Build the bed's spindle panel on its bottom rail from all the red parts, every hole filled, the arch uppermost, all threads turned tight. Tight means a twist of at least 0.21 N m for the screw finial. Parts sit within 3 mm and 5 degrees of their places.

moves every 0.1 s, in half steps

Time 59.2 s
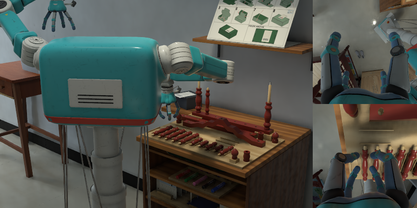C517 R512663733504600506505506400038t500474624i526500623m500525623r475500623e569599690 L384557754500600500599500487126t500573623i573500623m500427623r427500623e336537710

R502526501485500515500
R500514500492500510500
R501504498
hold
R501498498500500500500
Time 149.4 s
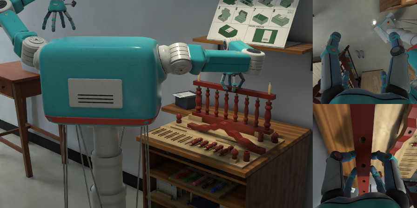C517 R588629738505600508400505494042t500468622i524500623m500524623r468500623e592582661 L384557754500600500599500487126t500573623i573500623m500427623r427500623e335537710

R500498500i466503477m503466476r531503486
R500502500i466503477m503465476r531503487
R498504499500502500500i466503477m503465476r531503487
R499504497i466503477m503465476r531503487
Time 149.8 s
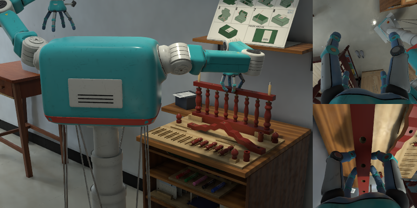C517 R588630738505600508400505495042t500468622i524500623m500524623r468500623e591583661 L384557754500600500599500487126t500573623i573500623m500427623r427500623e335537710

R501504498i466503477m503466476r531503487
R501504498i465503476m503466476r531503487
R499506497i465503476m503466476r531503487
R499506497i466503477m503465476r531503487
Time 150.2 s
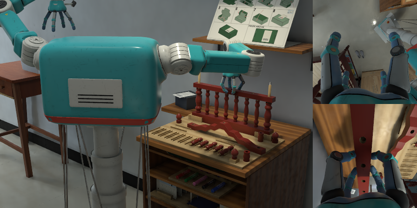C517 R588632738505600508400505495042t500468622i524500623m500524623r468500623e591583661 L384557754500600500599500487126t500573623i573500623m500427623r427500623e335537710

R499506497i466503477m503465476r531504487
R501506498i466503477m503465476r531504487
R501504498i465503476m503466476r531504487
R499496497i466503477m503466477r531504487
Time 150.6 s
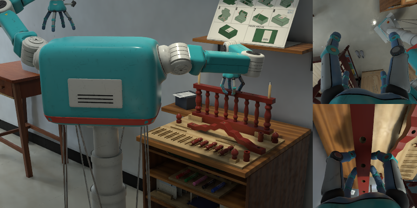C517 R588633738505600508400505495042t500468622i524500623m500524623r468500623e591584661 L384557753500600500599500487126t500573623i573500623m500427623r427500623e335537710

Ri466503477m503466477r531504487
Ri466503477m503466476r531504487
Ri466503476m503466477r531504487
Ri465503476m503466476r531504487
Ri466503476m503466476r531504487
Rt500517494i471502483m502471482r525502491
Rt500507498i488501495m501488495r510501498
Rt500499500i501500500m500501500r499500500
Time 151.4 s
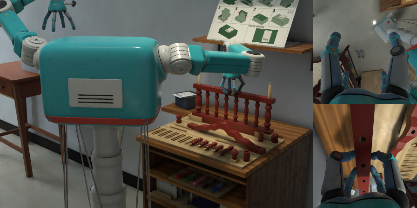C517 R588633738505600508400505495043t500468622i524500623m500524623r467500623e591584661 L384557754500600500599500487126t500573623i573500623m500427623r427500623e335537710

R501498498t500498500i502500500m500502500r498500500
Rt500497500i503500500m500503500r497500500
Rt500496500i504500500m500504500r497500500
Rt500493500i513500500m500513500r494500500
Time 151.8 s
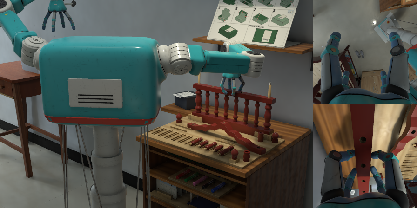C517 R588633738505600508400505495049t500465622i527500623m500527623r464500623e591584661 L384557754500600500599500487126t500573623i573500623m500427623r427500623e335537710

Rt500493500i513500500m500514500r494500500
Rt500498501i509500500m500509500r497500500
Rt500502501r501500500
Rr502500500
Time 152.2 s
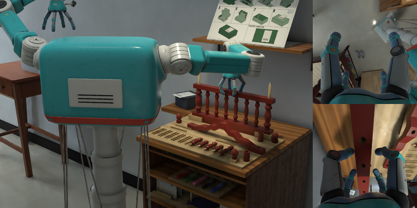C517 R588633738505600508400505495066t500460623i539500623m500539623r460500623e591584661 L384557754500600500599500487126t500573623i573500623m500427623r427500623e335537710

hold
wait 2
R500476500t500508500i493500500m500492500r507500500
R497452497500498500500t500513500i488500500m500488500r512500500
R485430483498490499500t500512500i488500500m500488500r512500500
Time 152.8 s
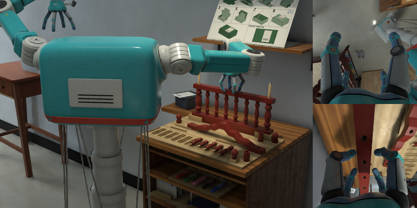C517 R588629738505600508400505495053t500468624i534500623m500534623r466500623e592582661 L384557754500600500599500487126t500573623i573500623m500427623r427500623e335537710

R473420467498480499500t500506500i493500500m500495500r507500500
R460418451498472499500t500503500i495500500m500495500r505500500
R450424438496466500500t500504499i496500499m500495499r504500499
R445428434496464500500t500509497i489500496m500488496r511500496
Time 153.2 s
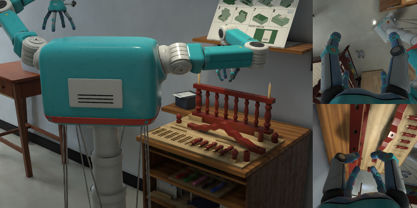C517 R580612728505600507403506475038t500475623i526500623m500526623r474500623e594573655 L384557753500600500599500487126t500573623i573500623m500427623r427500623e335537710

R444430436496462500500t500500499i499500500m500499500r501500500
R446440436496462500500t500498501i501500501
R450454438496462500500
R455476442497462501500t500498501m500502501
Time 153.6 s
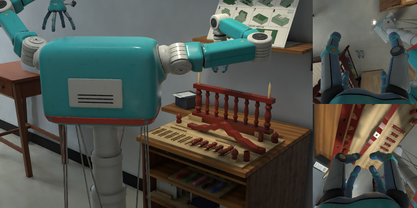C517 R568600714504600506414506449035t500476623i524500623m500524623r476500623e595564647 L384557754500600500599500487126t500573623i573500623m500427623r427500623e335537710

R461498447497462501500
R466522451497462501500
R471544455497462501500
R476566460497462501500
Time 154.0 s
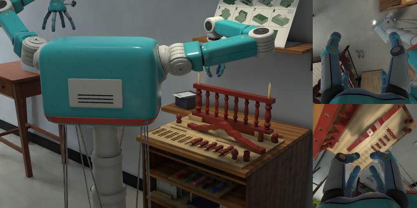C517 R560605704502600505432505427036t500475623i525500623m500525623r475500623e595559638 L384557753500600500599500487126t500573623i573500623m500427623r427500623e335537710

R480584464497462501500
R482596464497462501500
R482600466497464501500
R483600467498464499500
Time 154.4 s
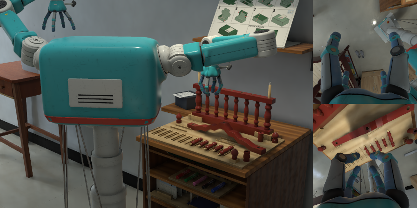C517 R556625697501600503456503410036t500475623i525500623m500525623r475500623e595561635 L384557753500600500599500487126t500573623i573500623m500427623r427500623e335537710

R483600467500462500500
R482600464499462502500
R484600465497464501500
R483598467498464499500
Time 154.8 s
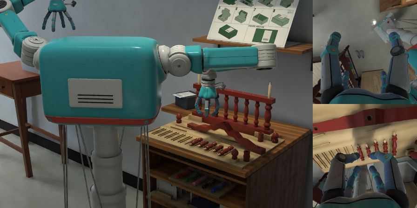C517 R553645690500600503479502402036t500475623i525500623m500525623r475500623e596574634 L384557753500600500599500487126t500573623i573500623m500427623r427500623e335537710

R484592470500466500500
R487576473500472500500
R490558478498478499500
R494530489500488500500
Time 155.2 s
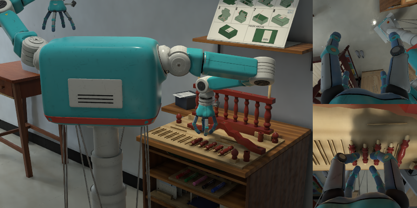C517 R550665684500600501504501400036t500475623i525500623m500525623r475500623e595586633 L384557753500600500599500487126t500573623i573500623m500427623r427500623e335537710

R499508497500496500500
hold
hold
R500512500
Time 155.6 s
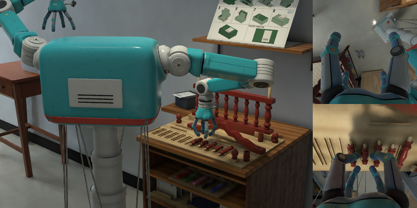C517 R550666684500600501506501400036t500475623i525500623m500525623r475500623e595587633 L384557753500600500599500487126t500573623i573500623m500427623r427500623e335537710

R500528500500502500500
R499534497
R501532498
R501526498
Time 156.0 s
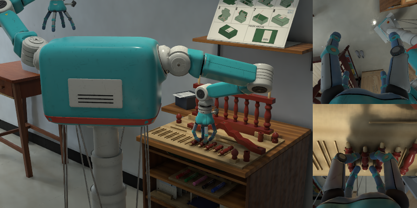C517 R549672684500600501505501400036t500475623i525500623m500525623r475500623e594593633 L384557753500600500599500487126t500573623i573500623m500427623r427500623e335537710

R501520498
R498510499
R498502499
hold
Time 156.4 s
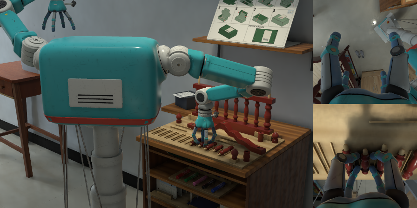C517 R549676684500600501505501400036t500475623i525500623m500525623r476500622e594595633 L384557753500600500599500487126t500573623i573500623m500427623r427500623e335537710

Rr499500501
Rt500505500i496500500m500496500r502500501
Ri495500500m500495500r503500501
Rt500505500m500495500r504500501
Rt500506500i495500500m500500499r504500500
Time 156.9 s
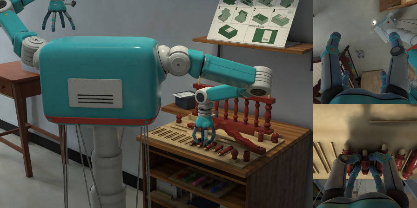C517 R549676684500600501505501400030t500480623i521500623m500523624r478500623e594595633 L384557753500600500599500487126t500573623i573500623m500427623r427500623e335537710

Rt500505500i495500500m500500499r505500500
Rt500500499i499500500r505500500
Rt500500499i500500499r505500500
Rt500505498i494500498m500495499r503500499
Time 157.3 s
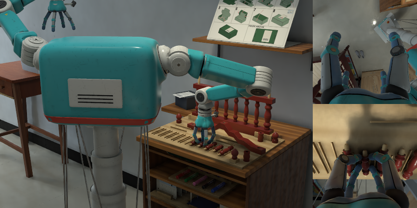C517 R549676684500600501505501400030t500481623i521500624m500524623r481500623e594595633 L384557753500600500599500487126t500573623i573500623m500427623r427500623e335537710

Rt500511496i486500494m500488495r510500495
Rt500515493i479500490m500481491r517500490
R501500498t500515493i477500488m500479490r518500490
R501496498m500481491
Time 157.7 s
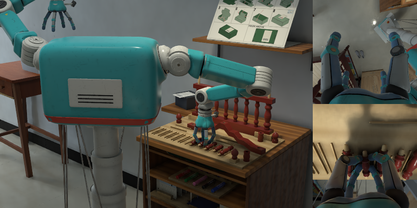C517 R550676684500600501505501400024t500484623i519500623m500522622r484500621e594595633 L384557753500600500599500487126t500573623i573500623m500427623r427500623e335537710

R501492498r515500492
R499484497i480500489
R500474500
R500460500
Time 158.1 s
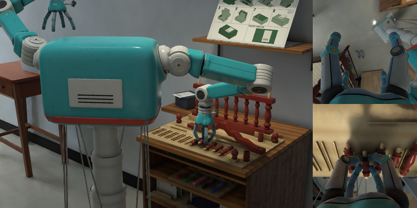C517 R550672684500600501505501400024t500485623i518500623m500522622r484500621e594593633 L384557753500600500599500487126t500573623i573500623m500427623r427500623e335537710

R500450500
R501450498
R501458498
R500474500
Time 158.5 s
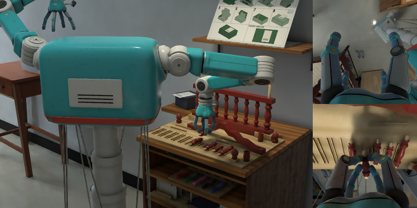C517 R550663684500600501505501400024t500485623i518500623m500522622r484500621e596585633 L384557753500600500599500487126t500573623i573500623m500427623r427500623e335537710

R500490500
hold
hold
Ri480501489r515501493
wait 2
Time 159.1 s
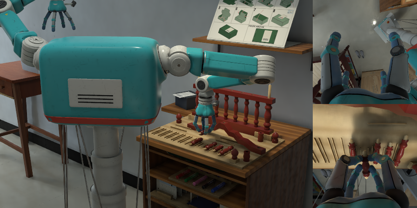C517 R550663684500600501505501400024t500485623i518500623m500522622r484500622e596584633 L384557753500600500599500487126t500573623i573500623m500427623r427500623e335537710

R500500500
hold
hold
hold
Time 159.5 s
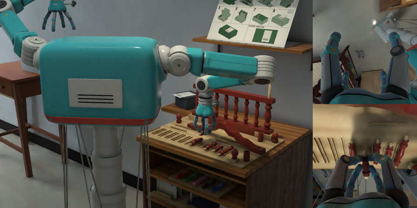C517 R550663684500600501505501400024t500485623i518500623m500522622r484500622e596584633 L384557753500600500599500487126t500573623i573500623m500427623r427500623e335537710

R505488513506500496500
R512478529513500490500
R516468546518500484500t500514493i479501489r515501493
R519462558523502481500
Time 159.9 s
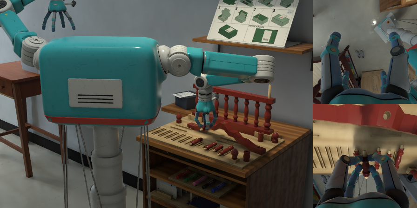C517 R552658692508599511505511401024t500485623i518500623m500522622r484500622e596584635 L384557753500600500599500487126t500573623i573500623m500427623r427500623e335537710

R523458566526502478500t500514492i479501489r514501493
R526456567527502477500i479501489r515501493
R525456569527502477500i479501489r514501493
R524456568527500477500i479501489r514501493
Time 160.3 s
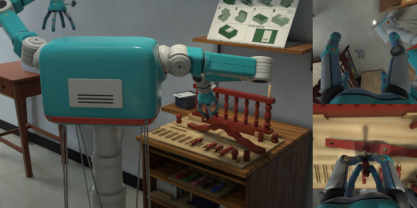C517 R558650705523593528507527404024t500485623i518500623m500522622r484500622e595585640 L384557753500600500599500487126t500573623i573500623m500427623r427500623e335537710

R523456566527500477500i479501488r514501493
R520458562529502477500i479501488r514501493
R518458560529502477500i479501488r514502493
R517460557527500477500i479502488r514502493
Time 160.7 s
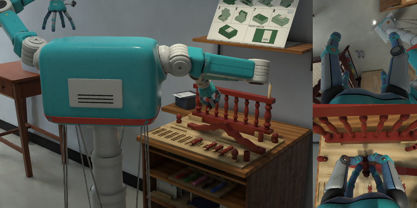C517 R563641720538580546512545411024t500485623i518500623m500522622r484500622e594589645 L384557753500600500599500487126t500573623i573500623m500427623r427500623e335537710

R517460557527500477500i479502488r514502493
R516460556527502477500i479502488r514502493
R513460553527502477500i479502488r514502493
R512462550527500477500i479502488r514502493e486530522
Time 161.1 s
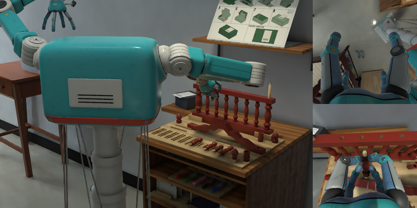C517 R567631734553559561521560423024t500485623i518500623m500522622r484500622e592593652 L384557754500600500599500487126t500573623i573500623m500427623r427500623e335537710

R510464548527500477500i479502488r514502493e487528521
R508466544529500477500i479502488r514502493e486522524
R506466544530502476500i479502488r514502493
R503468540527502477500i479502488m499481491r514502493
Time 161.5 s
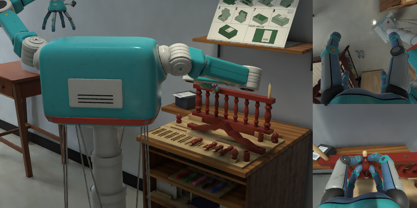C517 R569623744562535570532570436024t500485623i518500623m500522622r484500622e589598657 L384557754500600500599500487126t500573623i573500623m500427623r427500623e335537710

R500470537527500477500i479502488m499481491r514502493
R499474534527500477500i479502488m499481492r514502494
R497476533529500477500i479502488m499481492r514502494
R494480530529502477500t500514492i479502488m499481492r514502494
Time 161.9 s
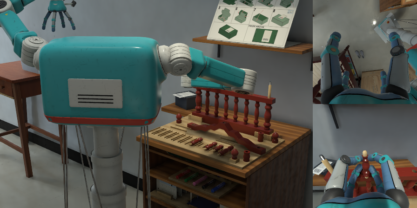C517 R569618752567509574544575451024t500485623i518500623m500522623r484500622e586602662 L384557753500600500599500487126t500573623i573500623m500427623r427500623e335537710

R492486525526502478500i479502488m499481491r514502493
R490490520523500481500i479502488m499481491r514502493
R490494513518500484500i479502488m499481491r514503493
R494496508512500488500i479502488m499481491r514503493
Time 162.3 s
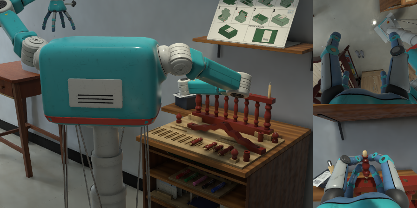C517 R567616756567489573554575462024t500485622i518500623m500522623r484500622e582607666 L384557754500600500599500487126t500573623i573500623m500427623r427500623e335537710

Ri479503488m499481491r514503493
R498496499503500499500i479503488m499481491r514503493
R499496497i479503488m499481491r514503493
Ri479503488m499481491r514503493
Ri479503488m499481491r514503493
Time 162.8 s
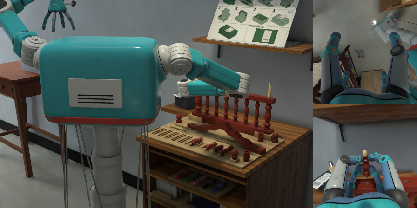C517 R567616756567487573555575463024t500485622i518500623m500522623r484500622e581608667 L384557754500600500599500487126t500573623i573500623m500427623r427500623e335537710

R499502497i479503488m499481491r514503493
R499508497499500502500i479503488m499481491r514503493
R499510497i479503488m499481491r514503493
R499508497499500502500i479503488m499481491r514503493
